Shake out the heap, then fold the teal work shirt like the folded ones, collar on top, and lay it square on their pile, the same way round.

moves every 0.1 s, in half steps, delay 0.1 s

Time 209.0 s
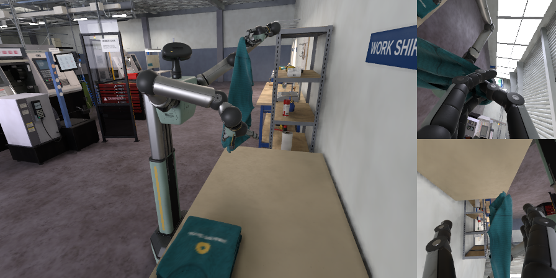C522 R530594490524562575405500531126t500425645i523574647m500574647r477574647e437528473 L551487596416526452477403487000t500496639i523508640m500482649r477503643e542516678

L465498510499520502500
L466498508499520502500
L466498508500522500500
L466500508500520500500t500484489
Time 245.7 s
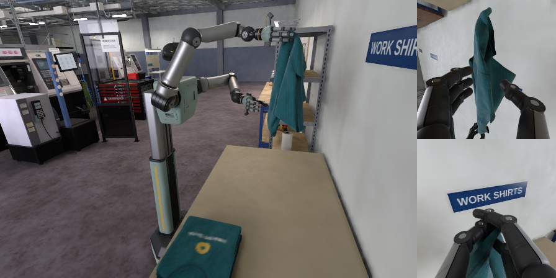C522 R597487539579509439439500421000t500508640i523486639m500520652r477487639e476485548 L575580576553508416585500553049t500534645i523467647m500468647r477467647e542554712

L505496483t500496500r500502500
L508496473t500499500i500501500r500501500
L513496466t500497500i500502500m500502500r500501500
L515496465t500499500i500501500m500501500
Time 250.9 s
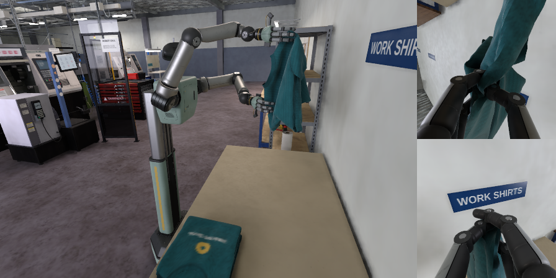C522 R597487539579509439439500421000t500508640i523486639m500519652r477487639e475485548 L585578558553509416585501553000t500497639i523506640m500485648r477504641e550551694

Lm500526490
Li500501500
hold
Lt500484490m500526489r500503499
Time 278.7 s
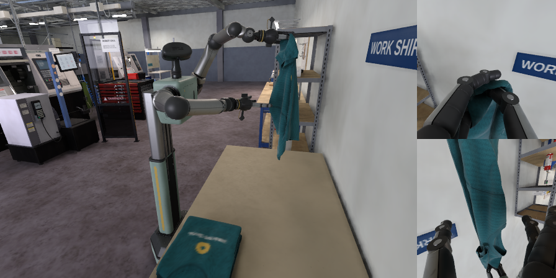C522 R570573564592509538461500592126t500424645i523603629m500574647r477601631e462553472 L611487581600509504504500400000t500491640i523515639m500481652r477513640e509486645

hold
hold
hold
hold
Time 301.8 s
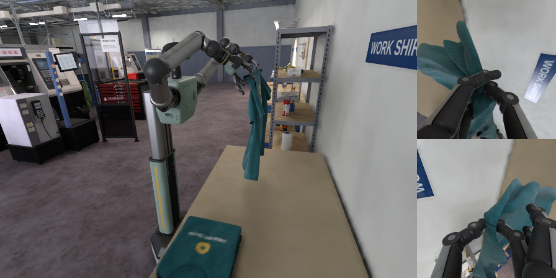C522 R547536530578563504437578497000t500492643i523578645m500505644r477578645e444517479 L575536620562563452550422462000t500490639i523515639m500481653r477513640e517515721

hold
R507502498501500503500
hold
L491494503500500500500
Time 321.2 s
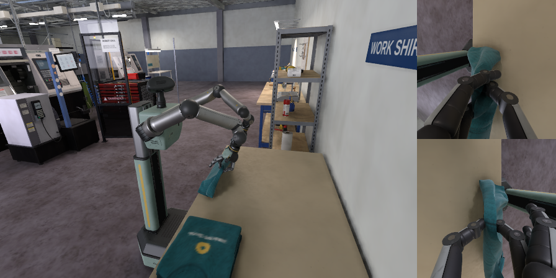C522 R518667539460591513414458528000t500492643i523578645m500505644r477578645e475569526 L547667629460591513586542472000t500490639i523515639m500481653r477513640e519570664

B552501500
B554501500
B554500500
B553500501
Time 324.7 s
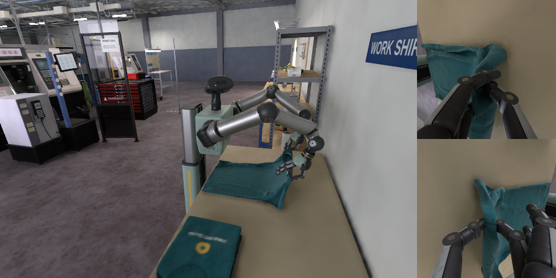C522 R604667512460591513414458528000t500492643i523578645m500505644r477578645e561568499 L633667603460591513586542472000t500490638i523515639m500480653r477513640e606569637

hold
hold
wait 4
R505506497499500497500 L505506497499500497500
R514514494 L516514495499500496500
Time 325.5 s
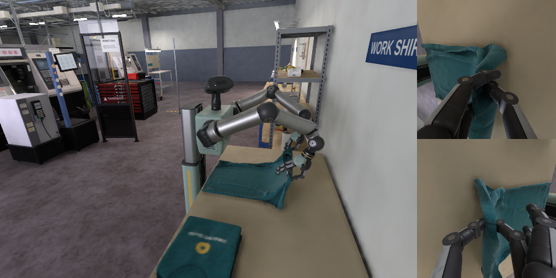C522 R604667512460591513414458528000t500492643i523578645m500505644r477578645e561568499 L633667603460591513586542473000t500490639i523515639m500481653r477513640e606569637

R525524493499500496500 L526524491497500495500
R533532489498500493500 L533530489498500493500
R533534488497500491500 L535536490499500491500
R531536489497500491500 L533536489497500491500
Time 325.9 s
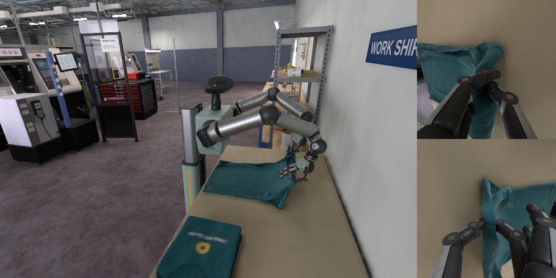C522 R610672511463592512412461529000t500492643i523578645m500505644r477578645e564573501 L639672601463592512588539472000t500490638i523515639m500480653r477513640e607574634

R529536488497500491500e520544502 L530536491497500491500
R529536488497500491500 L530536491497500491500e513546485
R529538488497500491500 L530538491497500491500
R531540489497500491500 L530540491497500491500
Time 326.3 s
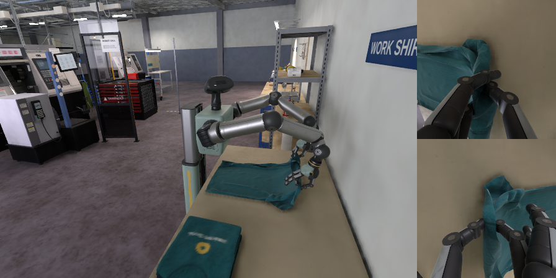C522 R618681508469595510410468529000t500492643i523578645m500505644r477578645e568580501 L647681598469595510590532471000t500490638i523515639m500481653r477513640e610581632

R528540490497500491500e516548503 L528540490495500490500
R526540491495500488500e511548497 L526542491495500488500e511546497
R524544491495500488500e508544494 L525542493496500486500e511552499
R522542490495500488500e508544496 L523542493495500488500e509548499
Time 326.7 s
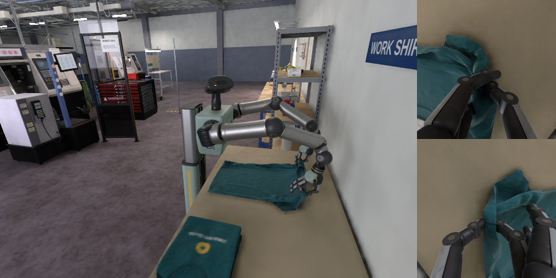C522 R625690506476597508408475530000t500492643i523578645m500505644r477578645e570589500 L654690596476597508592525470000t500490639i523515639m500481653r477513640e612589631

R515532492497500491500e507538498 L518534495497500491500e505536497
R510522495498500493500e504528499 L511524497498500493500
R504512499 L504510499
R498502499499500497500 L497500501499500497500
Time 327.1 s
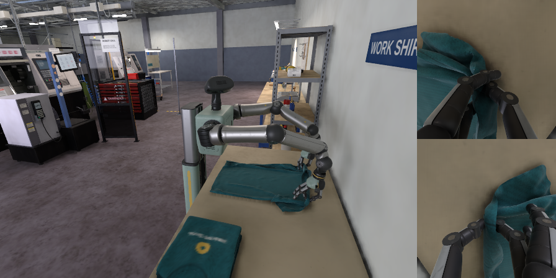C522 R629698504483598506406482530000t500492643i523578645m500505644r477578645e571596499 L659698595483598506594518470000t500489638i523515639m500480653r477513640e613597631

L497498501
hold
R497498501
hold
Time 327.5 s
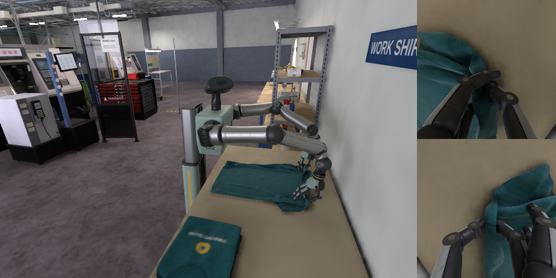C522 R630699504484599505406483531000t500492643i523578645m500505644r477578645e571596498 L659699594484599505594517469000t500490638i523515639m500481653r477513640e613597632

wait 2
R497500501t500521487i500502499m500467476r500502499 L497498503t500490492i500496501m500533485r500498500
R500500500t500503496i500511495m500489492r500512494 L499500502t500506500i500478507m500515492r500482505
Rt500482502i500518490m500517502r500522487 L499500502t500535508i500465508m500491496r500461507
Rt500474502i500518489m500528502r500518489 Lt500540507i500463506m500486496r500458505
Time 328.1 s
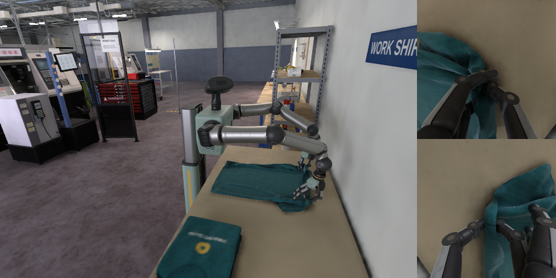C522 R630699504484599505406483530000t500490642i523584642m500506644r477584642e571596499 L659699595484599505594517470000t500492637i523505642m500481651r477505642e613597632

R497498501t500472502i500515489m500531502r500513491 Lt500543506m500483496r500468503
Rt500483501i500510492m500519501r500507494 Lt500526501i500480501m500489497r500483500
R500498500501500498500t500493500m500507500 L500498500t500512499m500496498
R507498498499500496500r500503497 L507498498499500496500t500503499r500498500
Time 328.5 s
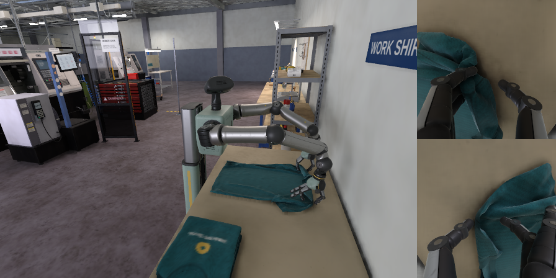C522 R630699504484599505406483530051t500466645i523601630m500534646r477600631e571596499 L659699595484599505594517470049t500534646i523472647m500467647r477468647e613597632

R512498495497500495500m500499500 L512498495498500493500
R516498495498500493500 L516496495498500493500
R521498494497500489500r500503497e502518501 L521498494497500491500e503516497
R524496491496500486500e501518498 L526496491496498486500e502516501
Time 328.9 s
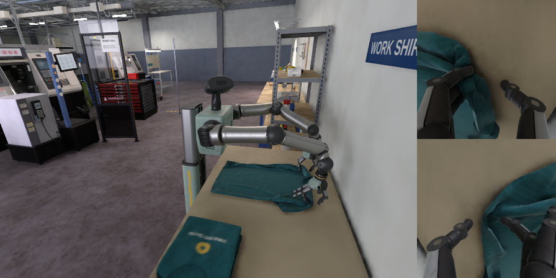C522 R634699503489599504406488530050t500465645i523603629m500533646r477600631e571597499 L663699593488599504594512469050t500535645i523467647m500467646r477467647e613597631

R526494490495500488500 L528494492496498486500
R526490490496500486500 L526490491496500486500
R526486491494500486500 L525484493496500486500
R519478491496500486500 L521478492495500488500e503504509
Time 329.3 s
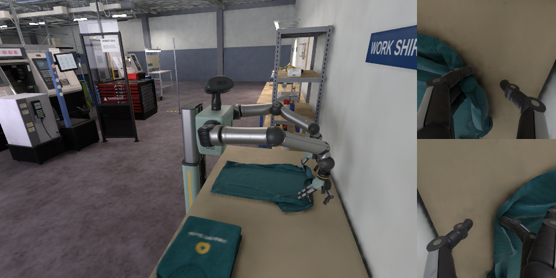C522 R641698500499600501405498531050t500465645i523603629m500533646r477600631e571598498 L670698591498600501595502470050t500534645i523467647m500467646r477467647e614598633

R511466497497500489500 L514468496495500488500e503498518
R504456499497500491500 L504458499497500491500
R495454503496500492500 L495452503498500493500
R489456503497500495500 L489454503497500495500
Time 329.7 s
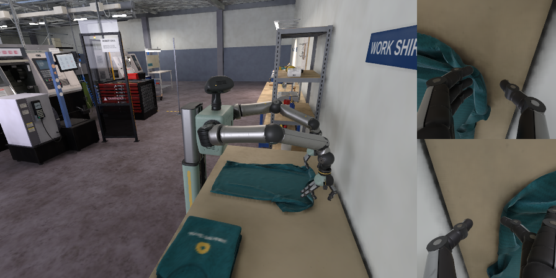C522 R644689500507600498405508531050t500465645i523603629m500533646r477600631e567591493 L673689590507600498595493470050t500534645i523467647m500467646r477467647e614594639

R491472501 L491472503499500497500
hold
hold
hold
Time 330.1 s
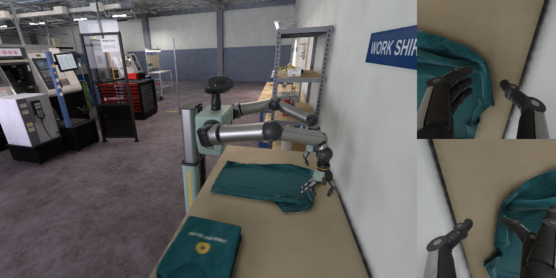C522 R643685500508600497405509530050t500465645i523603629m500533646r477600631e566589492 L672685591508600497595491470050t500534645i523467647m500467646r477467647e614591641

R496498501
hold
hold
R488488498t500497500m500503500 L486496491499500497500
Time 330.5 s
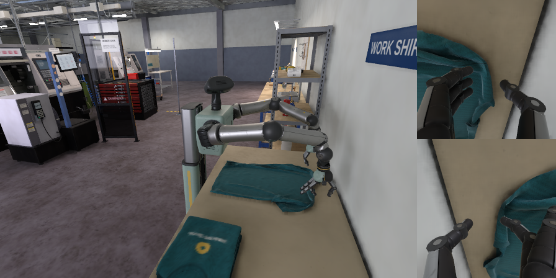C522 R643685500508600497405508530050t500465645i523603629m500533646r477600631e566589492 L672685591508600498595492470050t500534645i523467647m500467646r477467647e614591641

R477476495t500495500m500505500 L471492478499500496500
R463462490 L455488463498500493500
R453452489 L446488453498500493500
R447446489 L442488450498500493500
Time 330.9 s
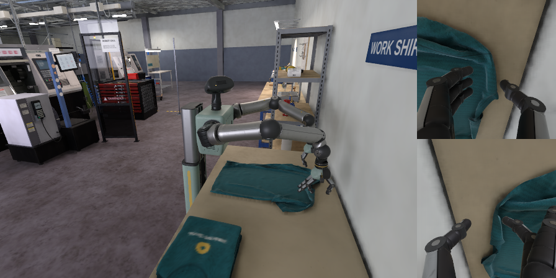C522 R636678498508600497405509530059t500461645i523603629m500538646r477600631e559584485 L664684583513599496594487470050t500534645i523467647m500467646r477467647e613589643

R445446487 L443490448497500491500
R447448487 L445492449497500491500
R445446489 L449494448496500492500
R444446491 L458496449496500492500
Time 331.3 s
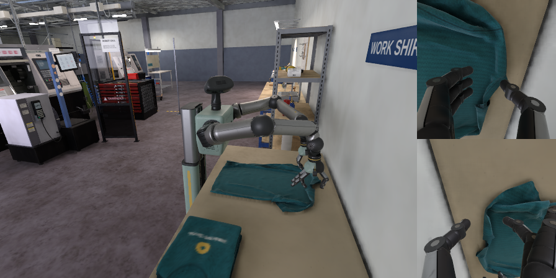C522 R625666495509600497405509530060t500461645i523603629m500538646r477600631e549576476 L653682571519598494593480470050t500534645i523467647m500467646r477467647e613588640

R442448490 L462498448497500491500e495496463
R442450492e454466481 L468498448497500491500
R442450492e452456491 L474498450497500491500
R442448492501500503500e452462491 L476502448496500492500
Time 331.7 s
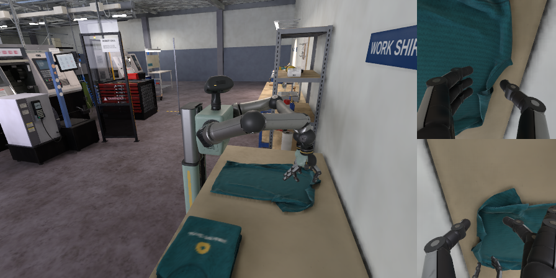C522 R614657492509600497405509530060t500461645i523603629m500538646r477600631e540571472 L647682560525596492592474471050t500534645i523467647m500467646r477467647e612587634

R441448494e454466494 L479504447496500492500
R441450494501500504500e453464498 L479506447497500491500
R439452493501500504500e453468498 L478508449499502491500
R439452493501500504500e449468501 L480512452496502492500
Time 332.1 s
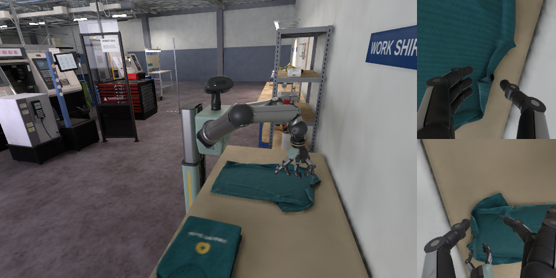C522 R601646490507600498405507531060t500461645i523603629m500538646r477600631e527563469 L643683548531594490590467471050t500534645i523467647m500467646r477467647e610589625

R439452495e449470503 L479516453496500492500
R438454497501500504500e451480497 L484518459497500491500
R437458495e452490491 L486520464497500491500
R437460495 L486534472496500492500
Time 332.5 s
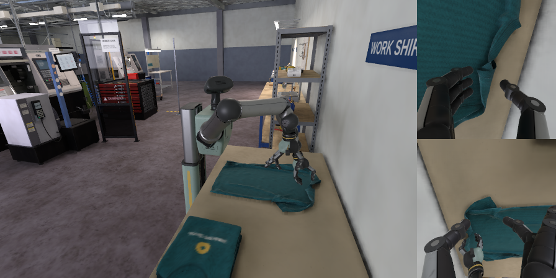C522 R587636488505600499405505531060t500461645i523603629m500538646r477600631e514557468 L639687538537592488588461471050t500534645i523467647m500467646r477467647e607592615

R441466494501500503500 L489544482498500493500
R454476498e469496499 L492542491
R471486499e480492504 L495536496
R487494502 L497520501
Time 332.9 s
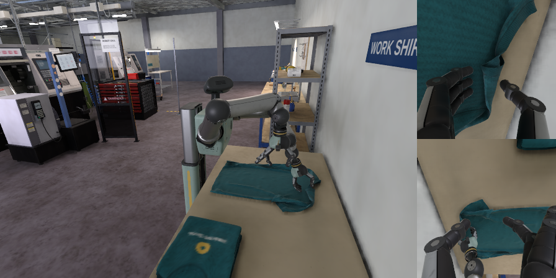C522 R576630486504600500405504531060t500461645i523603629m500538646r477600631e503556466 L637696534541591488586458472050t500534645i523467647m500467646r477467647e606597609

L499504504
hold
hold
hold
hold
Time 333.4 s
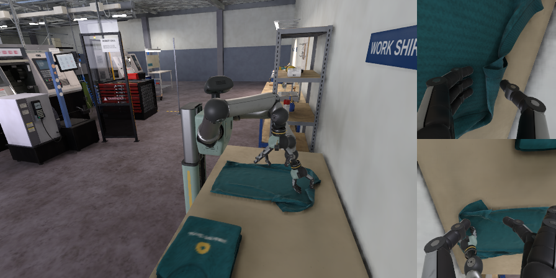C522 R576630486504600499405504531060t500461645i523603629m500538646r477600631e502556466 L637698534540591487586458472050t500534645i523467647m500467646r477467647e606599609

R499496504
L501496503
R499496504
hold
hold
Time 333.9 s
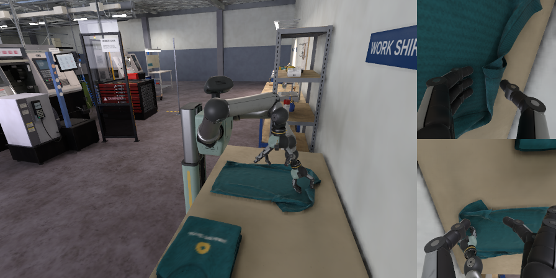C522 R576629487504600499405504531060t500461645i523603629m500538646r477600631e502556466 L638698534540591487586458472050t500534645i523467647m500467646r477467647e606599609

L503500499
L509500497
L517502493
L523502488498500499500
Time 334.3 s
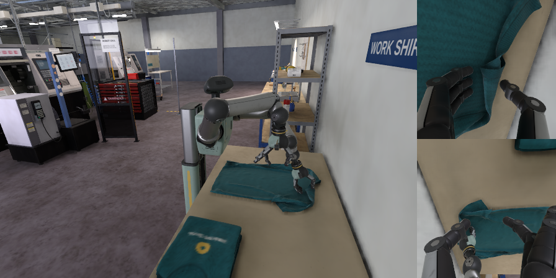C522 R576629487504600499405504531060t500461645i523603629m500538646r477600631e502556466 L640698533540591487586458472050t500534645i523467647m500467646r477467647e605600608

L525500487
L525498487
L525496489
L526494490
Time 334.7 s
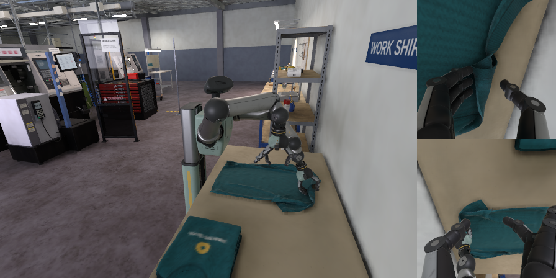C522 R576629487504600499405504531060t500461645i523603629m500538646r477600631e502556466 L645698530540591487586458472050t500534645i523467647m500467646r477467647e604601605

L526492490
L526492490
L526494491
L526494491
